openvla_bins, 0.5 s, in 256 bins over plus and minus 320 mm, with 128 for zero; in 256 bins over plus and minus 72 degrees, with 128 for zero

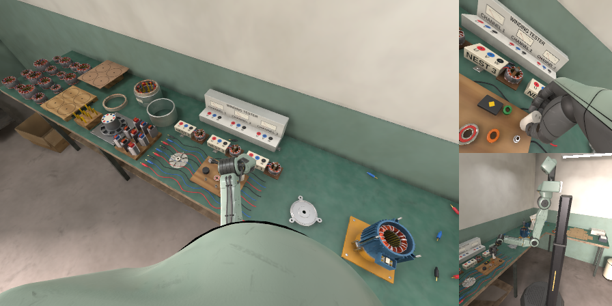R 57 95 988, 0 58 81, 59 -66 47, 22, tips 20 33 149, 31 73 150, 8 76 150, -13 49 74. Base. Head 19 54. Camera 923, 0 -58 -81

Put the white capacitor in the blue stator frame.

131 125 121 128 128 128 17 128 128 128 128 128 128 128 128 128 128 129 126 128 128 128 128 128
